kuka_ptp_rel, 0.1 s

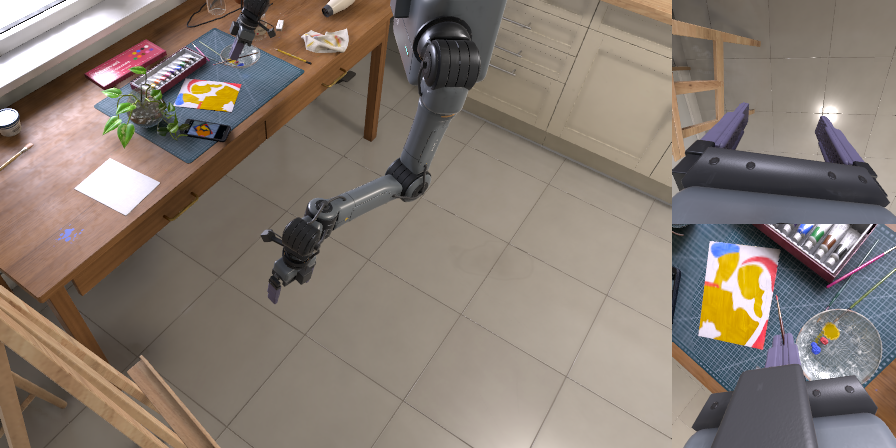R joints 17 49 -10 68 -57 -25 55, 544 -516 88, 44 10 -89, 13 -99 -5, 4. L joints 4 -1 31 101 21 -98 76, 413 459 92, 16 -2 -99, -79 -60 -11, 94. Torso joints 485. Base. Camera 429 1268 1344, -10 -62 -78, -99 11 3

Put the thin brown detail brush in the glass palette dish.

R: PTP_REL {A1 -2.86, A2 0.57, A3 2.17, A4 1.53, A5 1.43, A6 -2.85, A7 5.37}
R: GRIP(0.5)
